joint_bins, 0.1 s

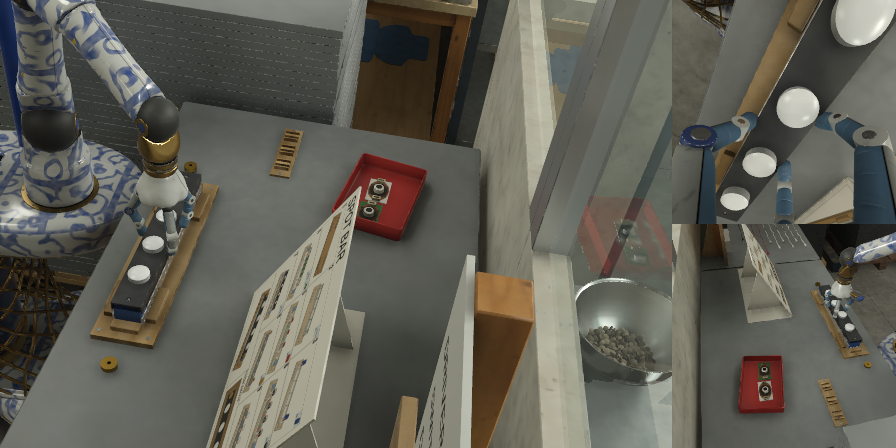R joints 79 5 43 117 -4 58 -30, 343 -221 64, 1 -1 -100, 100 -6 1, 71, tips 0 -41 147, 38 24 147, -39 23 147. Torso joints 408. Base. Camera 653 -1353 1110, 0 76 -65, 99 8 10

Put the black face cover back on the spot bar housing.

128 129 128 129 127 127 129 101 128 128 128 128 128 128 128 128 128 128 128 128 128
